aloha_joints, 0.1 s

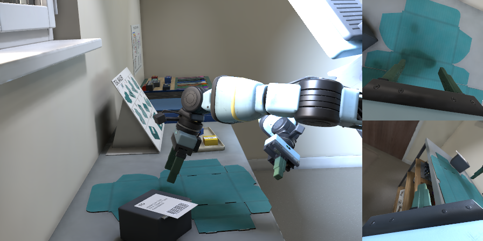R joints 106 53 -93 140 -157 29 0, 416 -21 827, 38 84 -39, 71 1 71, 0. L joints 140 2 -111 50 -82 68 -132, 732 38 882, 40 -2 -92, 0 -100 2, 85. Torso joints 277. Base. Camera 788 1132 1282, -8 -97 -23, -99 9 -4
[2.441, 0.035, -1.929, 0.873, -1.438, 1.186, -2.295, 0.77, 1.845, 0.927, -1.631, 2.436, -2.744, 0.503, 0.006, 0.00, 0.277, 0.000, 0.000, 0.000]

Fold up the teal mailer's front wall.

[2.413, 0.040, -1.947, 0.909, -1.470, 1.141, -2.252, 0.77, 1.846, 0.927, -1.633, 2.434, -2.742, 0.501, 0.004, 0.00, 0.277, 0.000, 0.000, 0.000]
